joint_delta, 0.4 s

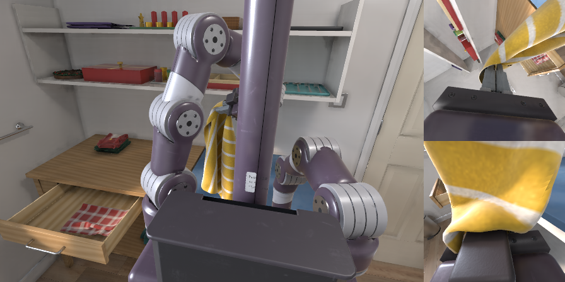R joints -17 75 47 60 -47 -83 -3, 439 92 839, 44 89 -16, 90 -44 1, 6. L joints -41 11 0 118 111 -79 3, 430 141 1294, 55 74 -39, -65 8 -75, 7. Torso joints 797. Base. Camera -353 -7 1537, 88 20 -42, 23 -97 1

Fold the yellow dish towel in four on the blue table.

R522407551585555496454494 L549479542578345636509501
